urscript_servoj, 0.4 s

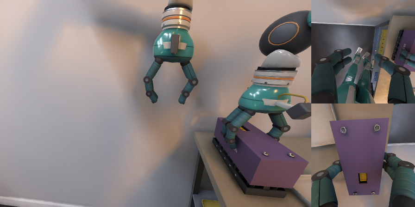R joints 104 33 -97 80 102 -69 -53, 501 -32 83, 0 0 -100, -47 88 0, 74, tips 0 -48 146, 12 43 146, -12 43 147. L joints 110 63 -93 111 -76 79 5, 426 167 190, -1 6 -100, 46 -89 -6, 55, tips 0 36 146, 12 -35 146, -12 -35 146. Torso joints 474. Base. Head 33 20. Camera 186 51 267, 79 51 -34, 54 -84 0
servoj([1.8127, 0.5801, -1.7001, 1.3985, 1.7773, -1.2074, -0.9294]) # right
rq_move(105) # right
set_thumb([0.000, -0.048, 0.146]) # right
set_index([0.012, 0.043, 0.146]) # right
set_middle([-0.012, 0.043, 0.147]) # right
servoj([1.9235, 1.0972, -1.6209, 1.9387, -1.3324, 1.3810, 0.0942]) # left
rq_move(144) # left
set_thumb([0.000, 0.036, 0.146]) # left
set_index([0.012, -0.035, 0.146]) # left
set_middle([-0.012, -0.035, 0.146]) # left
set_torso([0.474])
set_base([0.000, 0.000, 0.0000])
set_head([0.5761, 0.3474])

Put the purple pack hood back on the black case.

servoj([1.8048, 0.5744, -1.7018, 1.3943, 1.7709, -1.2022, -0.9280]) # right
rq_move(135) # right
set_thumb([0.000, -0.025, 0.143]) # right
set_index([0.012, 0.023, 0.144]) # right
set_middle([-0.012, 0.024, 0.144]) # right
rq_move(143) # left
set_thumb([0.000, 0.037, 0.146]) # left
set_index([0.012, -0.036, 0.146]) # left
set_middle([-0.012, -0.036, 0.146]) # left
set_base([0.000, 0.000, 0.0003])
set_head([0.5736, 0.3475])
